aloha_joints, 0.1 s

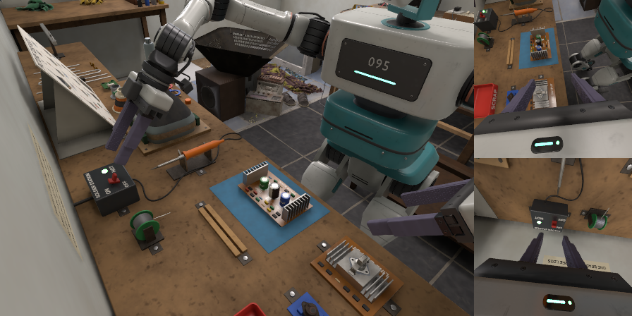R joints 116 44 -115 88 -103 59 -124, 674 -289 133, 63 -8 -77, 12 99 0, 50. L joints 111 70 -102 107 -46 75 -62, 400 198 135, -7 -64 -77, -99 11 0, 94. Torso joints 196. Base. Camera 822 253 517, -53 -57 -63, -73 68 0
[1.939, 1.225, -1.775, 1.876, -0.807, 1.316, -1.080, 0.74, 2.022, 0.763, -2.010, 1.531, -1.806, 1.030, -2.158, 0.39, 0.196, 0.000, 0.000, 0.000]

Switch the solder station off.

[1.939, 1.225, -1.775, 1.876, -0.807, 1.316, -1.080, 0.74, 2.124, 0.817, -2.008, 1.648, -1.708, 1.146, -2.173, 0.39, 0.196, 0.000, 0.000, 0.000]
